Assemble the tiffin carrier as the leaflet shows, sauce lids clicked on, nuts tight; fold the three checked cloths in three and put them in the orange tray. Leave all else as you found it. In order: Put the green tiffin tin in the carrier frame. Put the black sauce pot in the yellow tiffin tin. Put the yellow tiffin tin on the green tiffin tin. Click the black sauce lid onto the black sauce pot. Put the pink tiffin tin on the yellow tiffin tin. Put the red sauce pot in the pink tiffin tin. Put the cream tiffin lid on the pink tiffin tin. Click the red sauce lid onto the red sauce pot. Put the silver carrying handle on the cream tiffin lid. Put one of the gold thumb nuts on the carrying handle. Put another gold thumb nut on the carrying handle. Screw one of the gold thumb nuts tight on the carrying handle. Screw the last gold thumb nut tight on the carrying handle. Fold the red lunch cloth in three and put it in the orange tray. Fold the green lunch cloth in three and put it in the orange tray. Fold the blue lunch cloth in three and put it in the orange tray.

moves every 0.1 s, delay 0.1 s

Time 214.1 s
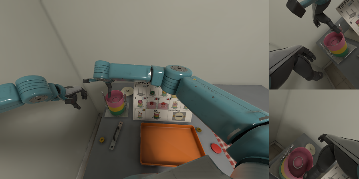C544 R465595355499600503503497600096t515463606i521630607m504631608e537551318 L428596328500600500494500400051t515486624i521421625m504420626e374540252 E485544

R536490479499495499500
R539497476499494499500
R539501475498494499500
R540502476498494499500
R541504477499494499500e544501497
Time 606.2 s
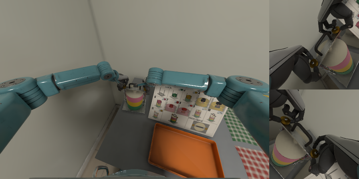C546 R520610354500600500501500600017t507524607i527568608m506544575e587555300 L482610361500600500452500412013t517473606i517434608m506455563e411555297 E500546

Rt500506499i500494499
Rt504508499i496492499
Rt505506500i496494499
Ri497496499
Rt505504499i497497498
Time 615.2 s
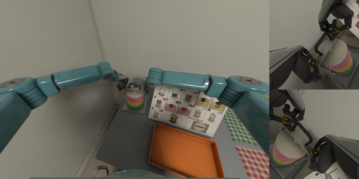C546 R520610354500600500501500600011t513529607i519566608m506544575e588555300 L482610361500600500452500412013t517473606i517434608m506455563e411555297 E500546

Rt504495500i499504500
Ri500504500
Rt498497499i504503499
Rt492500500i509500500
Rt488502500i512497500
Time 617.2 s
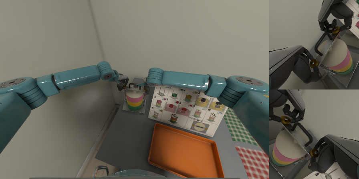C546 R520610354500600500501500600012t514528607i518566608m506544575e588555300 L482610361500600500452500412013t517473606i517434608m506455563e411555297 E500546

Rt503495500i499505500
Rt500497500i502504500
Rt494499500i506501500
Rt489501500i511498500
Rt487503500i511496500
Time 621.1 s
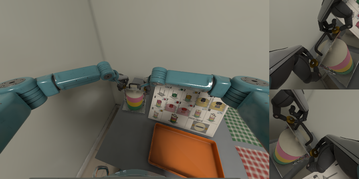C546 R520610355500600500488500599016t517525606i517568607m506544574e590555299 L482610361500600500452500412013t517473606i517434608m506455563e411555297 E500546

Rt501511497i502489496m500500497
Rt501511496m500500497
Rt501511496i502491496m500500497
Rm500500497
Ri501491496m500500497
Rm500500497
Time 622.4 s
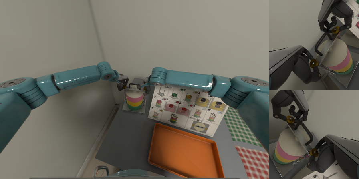C546 R520610354500600500488500599011t518528606i518565607m507544564e590555299 L482610361500600500452500412013t517473606i517434608m506455563e411555297 E500546

R500500501500505500500
R500500501500505500500
R500500501500505500500
R500500501500505500500
R500500501500505500500
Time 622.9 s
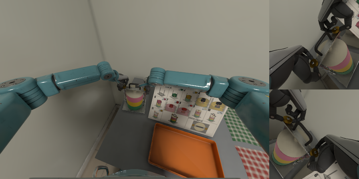C546 R520610354500600500497500600011t516528606i518565607m507545563e589555300 L482610361500600500452500412013t517473606i517434608m506455563e411555297 E500546

R500500501500506500500
R500500501500506500500
R500500501500505500500
R500500501500505500500
R500500501500505500500
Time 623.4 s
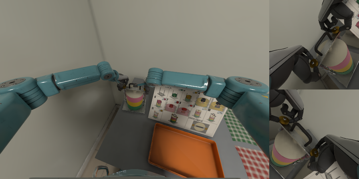C546 R520610354500600500505500600011t515528606i518565607m507545563e587556300 L482610361500600500452500412013t517473606i517434608m506455563e411555297 E500546

hold
R500500501500502500500
R501500501500503500500
hold
R500500501500502500500
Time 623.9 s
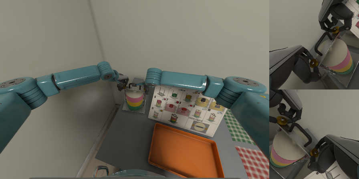C546 R520610354499600501510500599011t515528606i518565607m507545563e586556301 L482610361500600500452500412013t517473606i517434608m506455563e411555297 E500546

R500500501500502500500
R501500501500503500500t505510496
hold
R500500501500502500500
R500500501500502500500
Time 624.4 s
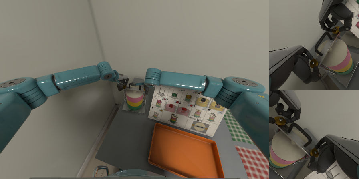C546 R520610354499600501512499599011t516528606i518565607m507545563e586556301 L482610361500600500452500412013t517473606i517434608m506455563e411555297 E500546

R500500501500503500500
hold
R500500501499502500500
R500500501499502500500
R500500501500503499500
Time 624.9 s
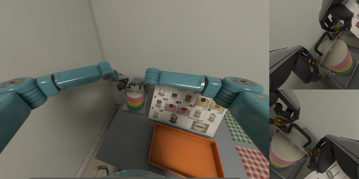C546 R520610354499600500515500599011t516528606i518565607m507545563e585557301 L482610361500600500452500412013t517473606i517434608m506455563e411555298 E500546

hold
R500500501500502500500
R500500501500503500500e498497501
R500500501500505500500e496497502
hold
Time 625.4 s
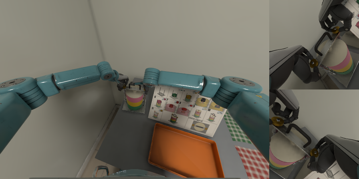C546 R520610354500600500518500598011t516528606i518565607m507545563e584556301 L482610361500600500452500412013t517473606i517434608m506455563e411555297 E500546

hold
hold
Rt506510496i501491497
hold
hold
hold
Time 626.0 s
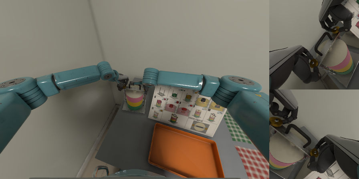C546 R520610354500600500521500598011t516528606i518565607m507545563e583556302 L482610361500600500452500412013t517473606i517434608m506455563e411555297 E500546

hold
L500500500t499494497i502510495
L500499500t499492496i502512494
Lt500491496
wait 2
L500499500499503500500
L500499500499505500500
L500499500500505500500
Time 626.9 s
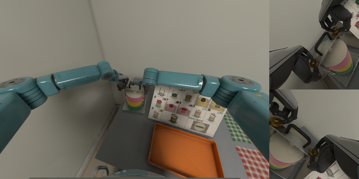C546 R520610354500600500521500598011t517528606i518565607m507545563e583556302 L482610361499600500450499413013t517472606i517434608m506455563e411555297 E500546

L500499500500505500500
L500499500500505500500
L501499500500505499500
L501499499500504499500
L501499499500503500500
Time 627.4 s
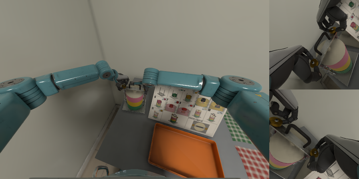C546 R520610354500600500521500598011t516528606i518565607m507545563e583556302 L482610361500600500444500417013t519473606i517434608m506455563e411555297 E500546

L501500499500503500500
L500499500500503500500
L500499500
R500500500500501500500 L500499500499502500500
L500499500500504500500
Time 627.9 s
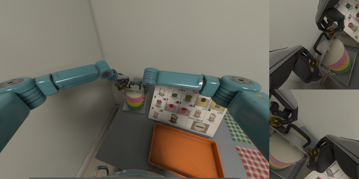C546 R520610354500600500521500598012t518528606i518565607m507545563e583556301 L482610361500600500441500419013t518472606i517434608m506455563e410555297 E500546

L500499500500505500500
L500499499500505500500
L501499499500505500500
L501499499500505500500
L501499499500506500500t497491496
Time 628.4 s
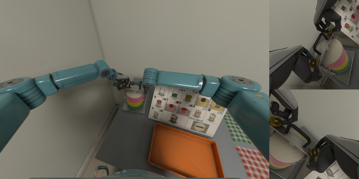C546 R520610354500600501522499598012t518528606i518565607m507545563e583556301 L482610361500600500434500424013t519472606i517434608m506455563e411555297 E500546

hold
L500499499500503500500
L500499499500503500500
hold
L501499499500502500500
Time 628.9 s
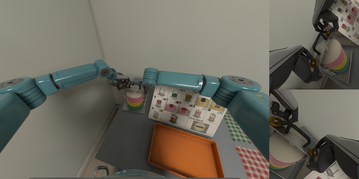C546 R520610354500600501521499598012t518528606i518565607m507545563e583556301 L482610361500600500431500428013t518472606i517434608m506455563e411555297 E500546

L501499499500503500500
L501499499500504500500
L501499499500505500500
L501499499500506500500
L501499499500506500500
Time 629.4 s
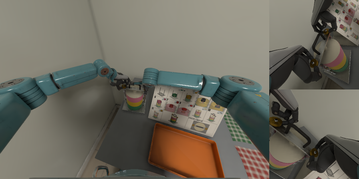C546 R520610354500600501521499598012t518528606i518565607m507545563e583556301 L482610361500600500427500432013t518472606i517434608m506455563e411555297 E500546

hold
R500500500500500500500 L500500500500498500500
hold
hold
hold
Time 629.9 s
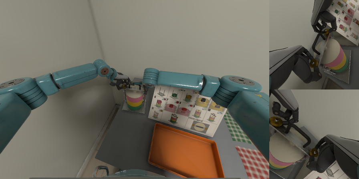C546 R520610354500600501521499598012t518528606i518565607m507545563e583556301 L482610361500600500427500431013t518472606i517434608m506455563e411556297 E500546

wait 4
Lt496492496
hold
Rt502506498i501495498
Rt500501500i500499500
Rt500499500i500501500
Rt500498500i500501500
Rt500497500i499502499
Rt500497501i499502500
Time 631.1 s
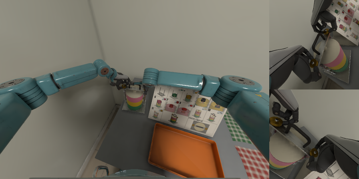C546 R520610354500600501521499598014t518527607i518567608m507545563e583556301 L482610361500600500427500431013t517472606i517434608m506455563e411556297 E500546

Rt500497500i500503500
Ri500502500
R500500500500497500500t500499499
R500500500500491500500m500499505
R500500500500486500500t499501500m500498507
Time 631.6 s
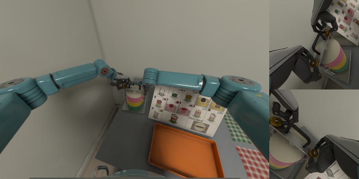C546 R520610354500600501520499598019t518523607i517570607m507545563e584556301 L482610361500600500427500431013t517472606i517434608m506455563e411556297 E500546

R500500499500484500500m500498507
R500500500500483500500m500500505
R500500500500483500500
R501499500500484500500
R501499500500484500500
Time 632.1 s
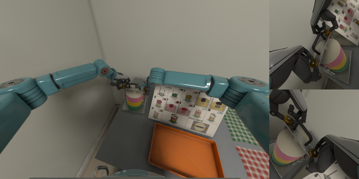C546 R520610354500600501489499599018t517523607i517570607m507543572e591555299 L482610361500600500427500431013t517472606i517434608m506455563e411556297 E500546

R500500501500486500500
R500500500500492500500
R500500500
hold
Rt500505500i500496501m500500502
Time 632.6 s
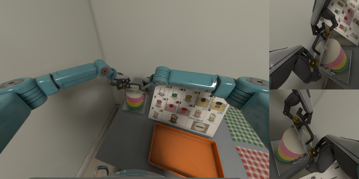C546 R520610354500600501473499596018t517523607i517570607m507543572e593555298 L482610361500600500427500431012t517472606i517434608m506455563e411556297 E500546

Rt500501500
Ri500495500
Ri501495500
Ri501495500
Rt500502499i500499499
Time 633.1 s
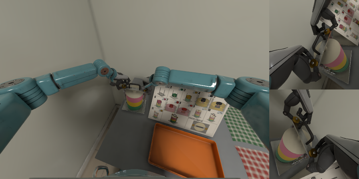C546 R520610354500600501473499596015t517524607i518563608m507543574e593555298 L482610361500600500427500431012t517472606i517434608m506455563e411556297 E500546

Rt500507498i500495497m500500499
Rt501512496i502491495m500500497
Rt501516494i502487493
Ri503487493m500500497
Rt502516494i503485493m500500497
Rm500500497
Rm500500497
Rt501515493i502485492m500500497
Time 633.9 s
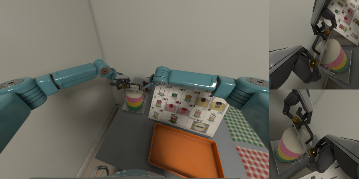C546 R521610354500600501474499596010t517527607i519563607m507544569e593555298 L482610361500600500427500431012t517472606i517434608m506455563e411556297 E500546

hold
Rm500500497
hold
hold
R499500500500501500500m500501498e499497501
R499500500500503500500e498497502
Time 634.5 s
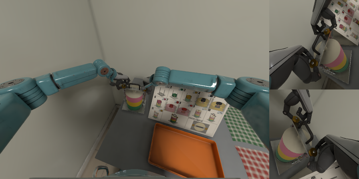C546 R521610354500600501474499597010t517528607i518563608m507544564e593554298 L482610361500600500427500431012t516472606i517434608m506455563e411556297 E500546

R499500500500505500500
R499500500500505500500
R499500500500505500500
R499500500500505500500
R499500501500505500500
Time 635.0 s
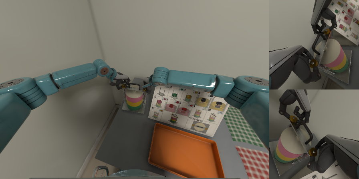C546 R521610354500600501482499598010t516529607i518563607m507545563e592554299 L482610361500600500427500431012t516472606i517434608m506455563e411555297 E500546

R499500501500505500500
R499500500500505500500
R499500500500505500500
R499500500500505500500
R499500501500505500500
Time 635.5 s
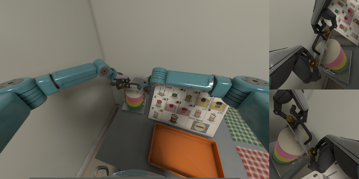C546 R521610354500600501491499600009t515529607i518563607m507545563e590555299 L482610361500600500427500431012t516472606i517434608m506455563e411555297 E500546

R499500501500505500500
R499500501500505500500
R499500500500505500500t505514493
R498500500500505500500
R498500500500505500500
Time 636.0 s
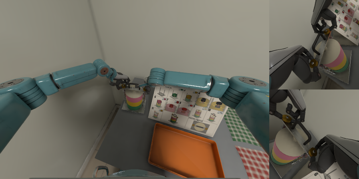C546 R521610354500600501498499600009t515529606i518562607m507545563e589555300 L482610361500600500427500431012t516472606i517434608m506455563e411555297 E500546

hold
R498500501500502500500
R498500501500502500500
R499499501500503500500
hold
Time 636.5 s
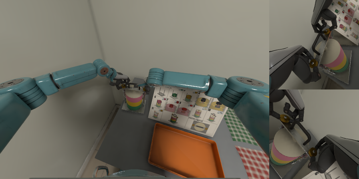C546 R521610354500600501502499600009t515529606i518562607m507545563e588555300 L482610361500600500427500431012t516472606i517434608m506455563e411555297 E500546

R498500501500502500500
R498500501500502500500
R498499500500502500500 Lt499492496
R498499500500502500500
R498500501500503500500
